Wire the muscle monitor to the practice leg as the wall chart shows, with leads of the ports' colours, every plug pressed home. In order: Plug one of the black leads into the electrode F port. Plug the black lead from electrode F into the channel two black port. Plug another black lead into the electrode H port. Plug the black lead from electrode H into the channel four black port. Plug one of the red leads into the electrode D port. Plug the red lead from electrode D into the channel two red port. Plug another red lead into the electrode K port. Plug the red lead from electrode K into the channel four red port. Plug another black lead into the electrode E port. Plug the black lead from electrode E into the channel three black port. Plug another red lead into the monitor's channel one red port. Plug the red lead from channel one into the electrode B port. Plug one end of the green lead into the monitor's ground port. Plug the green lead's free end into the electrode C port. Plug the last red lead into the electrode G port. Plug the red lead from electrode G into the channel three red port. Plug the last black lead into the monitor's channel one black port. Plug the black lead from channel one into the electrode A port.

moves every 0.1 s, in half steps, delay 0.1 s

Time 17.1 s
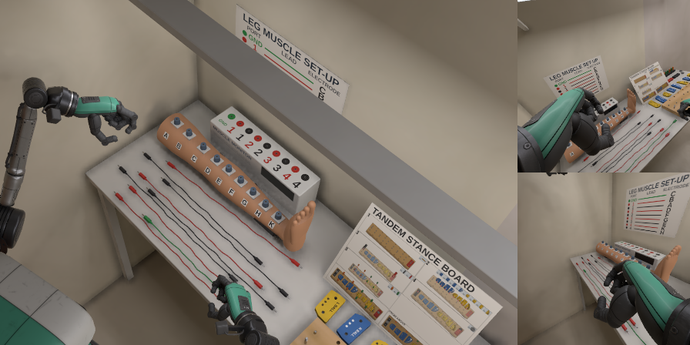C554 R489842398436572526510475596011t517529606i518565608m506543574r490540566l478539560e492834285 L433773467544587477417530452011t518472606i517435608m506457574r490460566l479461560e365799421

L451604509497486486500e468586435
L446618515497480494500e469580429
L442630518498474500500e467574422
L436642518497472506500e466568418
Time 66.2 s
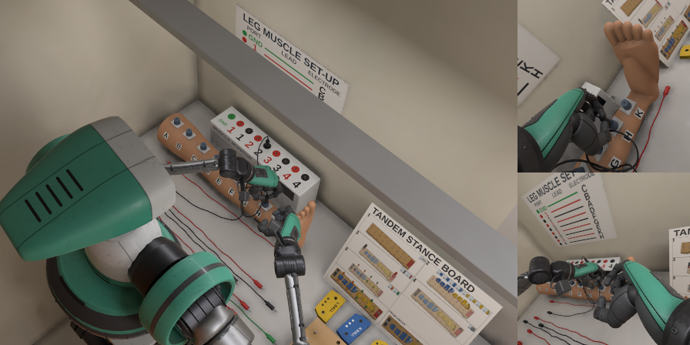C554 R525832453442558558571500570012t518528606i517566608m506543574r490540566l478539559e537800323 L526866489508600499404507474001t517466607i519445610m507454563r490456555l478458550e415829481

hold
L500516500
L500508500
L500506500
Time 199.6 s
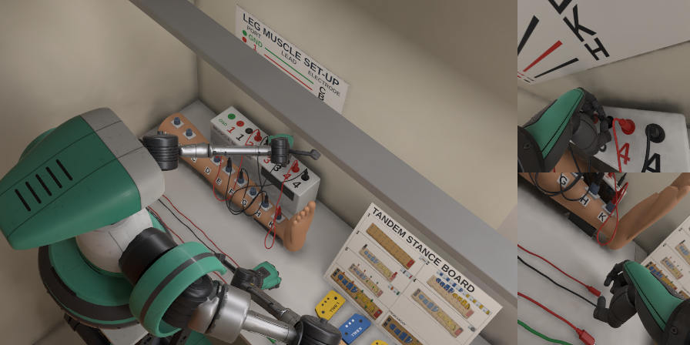C554 R523892432500600500569500572012t518528607i517566608m506543574r490540566l479540559e546796356 L540865526504600506488506401001t517465606i518444609m507455562r490456556l477458551e452805484

L500518502
L500510502
L500508502
hold
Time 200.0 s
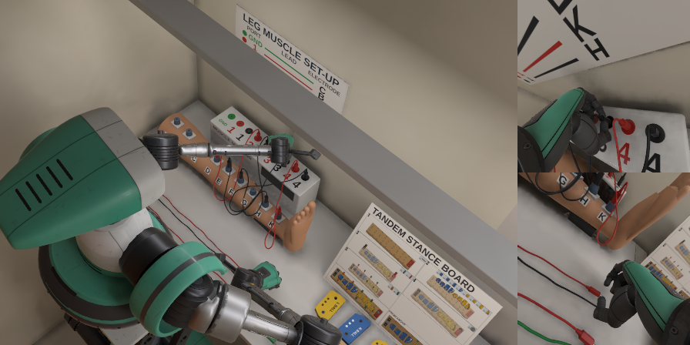C554 R523892432500600500569500572012t518528607i517566608m506543574r490540566l479540559e546796356 L540865526504600505488506401001t517465607i518444609m507455562r490456556l477458551e452805485

hold
R504510502 L500506502
R506522505 Lt504479487i505519485m500500502r500501501l501501501
R505530507 Lt502492495i502505494m500501507r500501504l501501502
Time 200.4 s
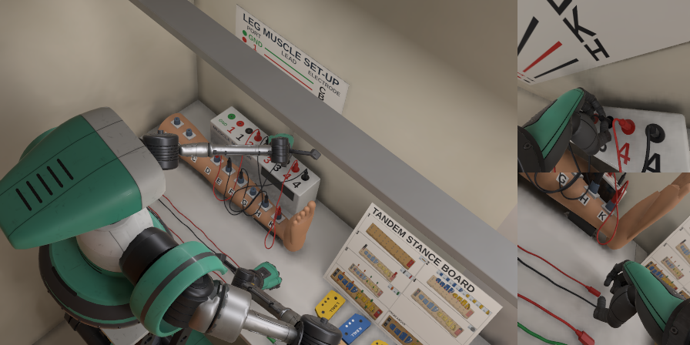C554 R524893432500600500569500572012t518528607i517566608m506543574r490540566l479540559e546796356 L540865526504600505488506401001t517465607i518444609m507455562r490456556l477458551e451805485

R505532507t500503500i501497500 L500504502t501504499i499493498m500500508r500504507l502503506
R504526504500502500500t500505500i501494500 L500494502t501507501i499490499m500500506r500502505l501502506
R502516502 L498476500t501508501i498489500m500500506
Ri500494500 L494452495500502498500t500505501i499495500m500501504r500500502l500500503
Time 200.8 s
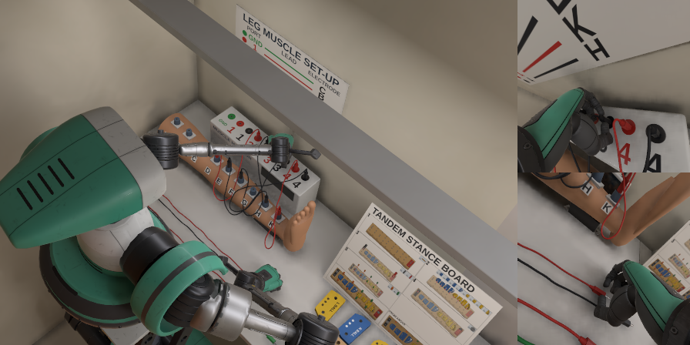C554 R525899433500600500570500572006t518531607i518562608m506543574r490540566l479540559e545799358 L540864527503600505488506401009t517470606i518437608m507456571r490460562l479461557e451805485

Ri501494500 L489436489500506496500t500501500r500501503
Rt500501500i501494500 L480434480499516494500t500499500i500501500r500500502
Ri500499499 L471442469497524492500r500500502
Rt500501499i500498498r500500499 L462452460495532489500
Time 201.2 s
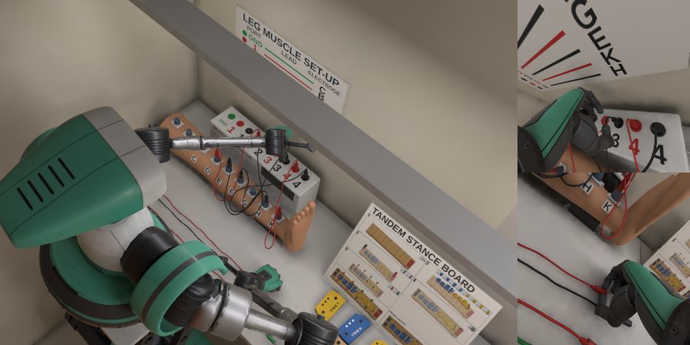C554 R525899433500600500570500571002t518533607i519557609m506543574r490540566l479540559e545799358 L537852524507600505481506402013t518473607i517434607m507457574r490460565l479461559e445807491

Rt500502498i500497497m500500497r500500497l500500498 L458458454495536487500e416522542
R500498500 L456462452495536485500e414516538
R500492500t500504498i501495498m500500497r500500497l500500497 L457462450495536485500
R500480500500500502500m500500497r500500497 L457462448495536485500
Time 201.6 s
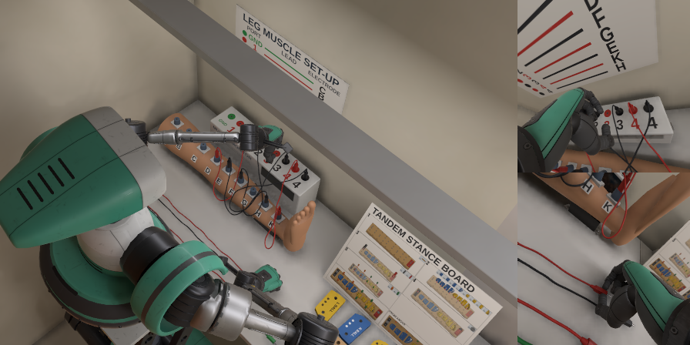C554 R525899433500600500570500572001t518534606i519556607m506543571r490540564l479540557e545800358 L529843514517599499459507409012t518472607i517434607m507457574r490460566l479461559e428811499

R500470502504500504500m500500497l500500498 L457466446495538485500
R497454508511500509500t500504498i501494497m500500497r500501498l500501498 L457468446493538487500
R497438514517500516500t500505498m500500497r500501498l501501498e508462463 L457468448493538487500
R494426522522500524500t500506498i501493497m500500497r500501497l501501498e506456456 L457468446495536485500
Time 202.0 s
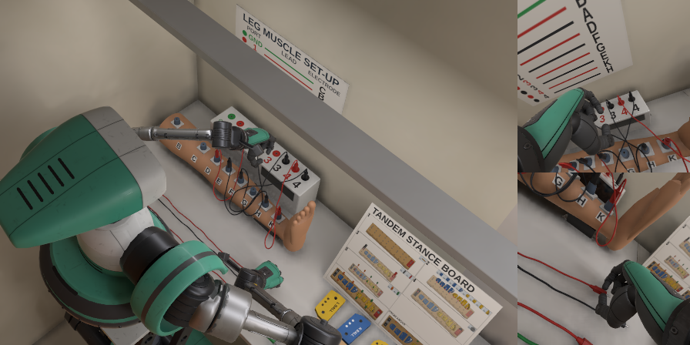C554 R524892434496600505570499571001t518534606i519556608m506544568r490540561l478540555e546797355 L521836503525596491438509422012t518472607i517434607m507457574r490460566l479461559e413813503

R489420527525500529500e502458454 L457470444495536485500
R487420533527500529500t500506497m500501498r500501497l500500498e500466458 L457472444495538485500
R486422537527500529500e499470468 L459474444495538485500
R484426539527500529500 L461478442493538485500
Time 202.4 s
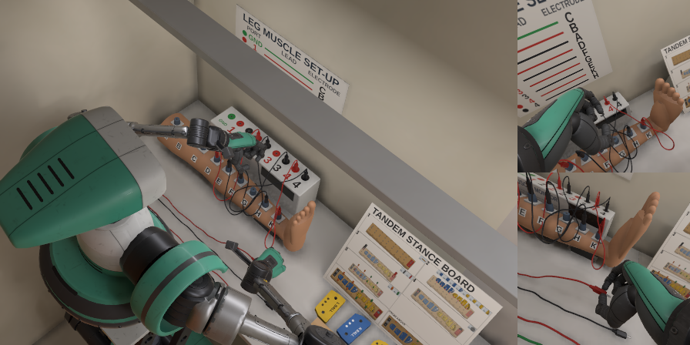C554 R521876441477595522570500571001t518534607i519555609m506544564r490541558l479541552e546788346 L512830492532593482421515440012t518472607i517434607m507457574r490460566l479461559e398811505

R484426543529500529500i502493496m500501498r499501499l500501499 L464480440493536485500
R482428544529500529500 L468492441495536487500
R482430544527500529500 L475500445495534487500
R479432546527500529500 L486506458495526489500
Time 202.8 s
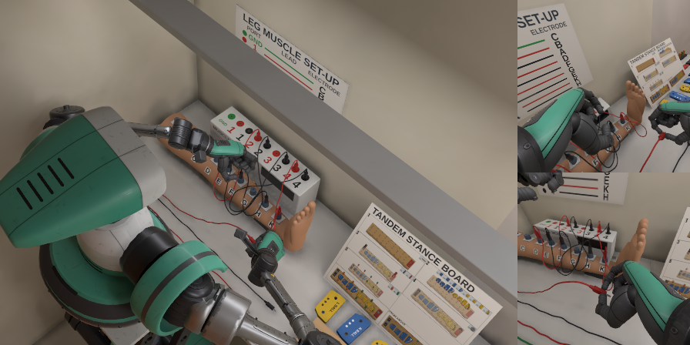C554 R517860450459582540570500571001t518534606i520555609m506545563r490542556l478542551e546785342 L505827479534589470411521461012t518472607i517434607m507457574r490460566l479461559e387808506

R479434548527502529500 L495508473497516494500
R477436550527502529500 L499506488
R477438552527500529500 L500504496
R473444554528500527500e498530518
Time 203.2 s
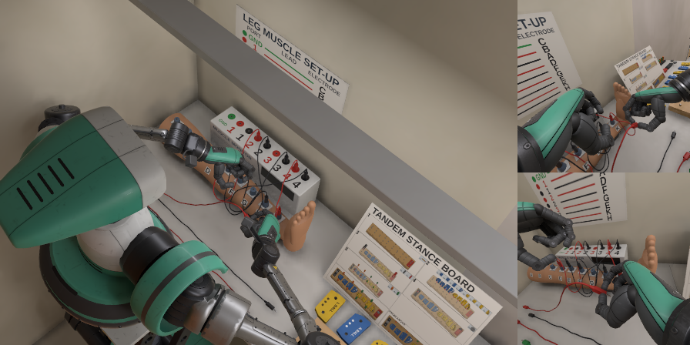C554 R512846461445564554571500571001t518534606i520555609m506545562r490542556l478542551e545786342 L504828474535587465408524469012t518472607i517434607m507457574r490460566l479461559e383807506

R473452552526500527500e494538520
R476466540520502520500e492538517
R485480527513502513500
R491492513507502507500
